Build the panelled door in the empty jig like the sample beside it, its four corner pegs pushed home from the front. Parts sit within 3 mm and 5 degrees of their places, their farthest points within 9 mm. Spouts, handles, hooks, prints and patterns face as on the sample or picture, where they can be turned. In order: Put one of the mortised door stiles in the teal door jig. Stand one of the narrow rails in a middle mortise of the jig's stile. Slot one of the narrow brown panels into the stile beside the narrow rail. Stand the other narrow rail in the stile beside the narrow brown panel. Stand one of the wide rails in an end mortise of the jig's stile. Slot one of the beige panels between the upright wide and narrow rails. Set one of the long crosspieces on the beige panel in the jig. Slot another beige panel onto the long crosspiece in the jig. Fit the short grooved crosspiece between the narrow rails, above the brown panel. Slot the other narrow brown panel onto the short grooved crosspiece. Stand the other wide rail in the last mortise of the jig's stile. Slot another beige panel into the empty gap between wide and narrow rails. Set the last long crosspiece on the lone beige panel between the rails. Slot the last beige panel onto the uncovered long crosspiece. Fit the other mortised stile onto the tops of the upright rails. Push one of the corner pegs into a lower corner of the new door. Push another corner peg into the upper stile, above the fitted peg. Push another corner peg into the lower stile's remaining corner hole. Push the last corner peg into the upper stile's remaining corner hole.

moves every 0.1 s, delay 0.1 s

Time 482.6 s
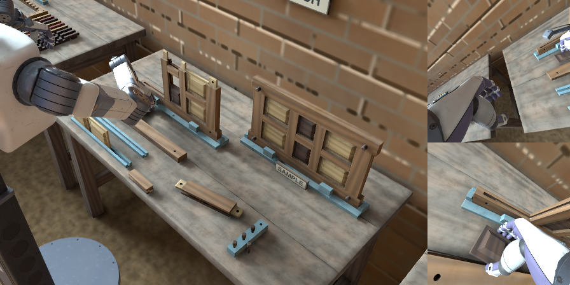C541 R416770607477596488582526551076t515503624i521595627m503593625r488592622l473596606e431706520 L328714623500600500447500415040t515481624i521426625m504426626r487425622l473423609e238655572

R501492500t500512500i500495500m501492500r500499500l500495502
R500494500m501490500l500494503
Rt501509499i500494499m500493500r500499500l500491503
Rt501509499i500494499m500494500r500499500l500495502
R500500500t500509499i500494499m500494500r500499500
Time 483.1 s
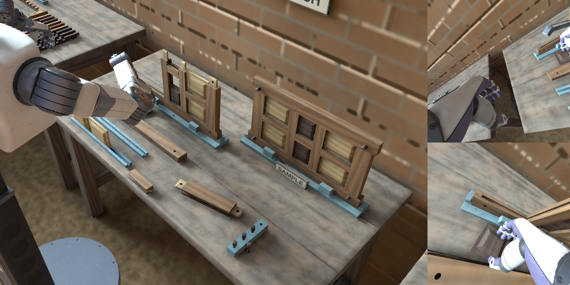C541 R417768607476596488582526551050t516519624i521588626m504581625r488591622l473588609e433706520 L328714623500600500447500415040t515481624i521426625m504426626r487425622l473423609e238655572

Rt500508498i500494499m500493499r500499500
Rt500507498i500493499m500493499r500499500l500501500
Rt500507499i500493500m500493500r500499500l500502499
Rt499493502i500498500m500500501r500498500l500501500
Rt499496502i500495500m500497501r500496500l500498500
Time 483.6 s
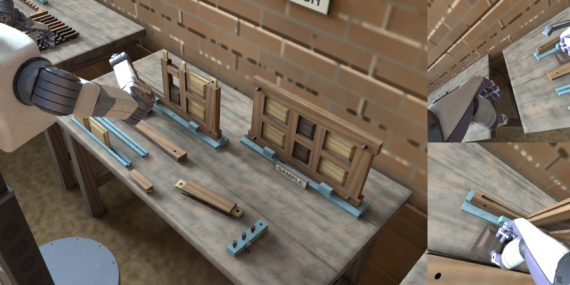C541 R417768607476596488582527551028t516531622i521577625m504571624r488590622l473588610e433706520 L328714623500600500447500415040t515481624i521426625m504426626r487425622l473423609e238655572

Ri500495500m500496501r500496500
Ri500495500r500495500l500497500
Rt500502500i500495500m500495500r500495500l500497499
Ri500495500m500494500r500495500l500497500
Ri500495500m500494500r500495500l499496500
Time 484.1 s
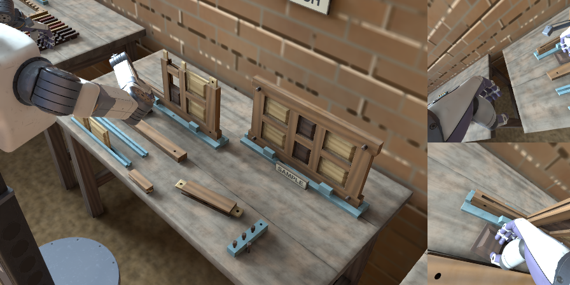C541 R417768607476596488582527551026t515527624i521570625m504566626r488582622l473583609e433706520 L328714623500600500447500415040t515481624i521426625m504426626r487425622l473423609e238655572

Rt500502501i500495500m500494500r500495500l499495500
Rt500497501i500495500m500494500r500495500
Ri500495500m500494500r500495500l500496500
Rt500497500i500495500m500494500r500495500l500495500
Ri500495500m500494500r500494500l500495500
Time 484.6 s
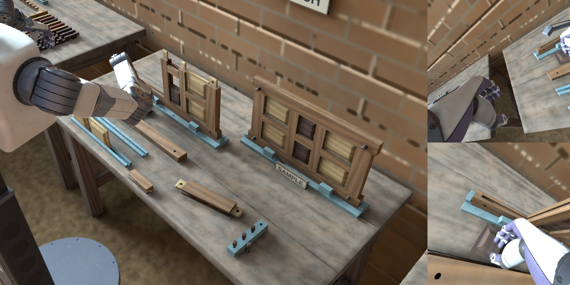C541 R417768607476596488582527551019t515525625i521563625m504556626r488575622l472577609e433706520 L328714623500600500447500415040t515481624i521426625m504426626r487425622l473423609e238655572

Ri500495500m500495500r500494500l500495500
Ri500495500r500494500l500495500
Ri500494500r500494500l500495500
Ri500494500r500494500l500495500
Rt500505499i500498499m500499499r500490500l500491500
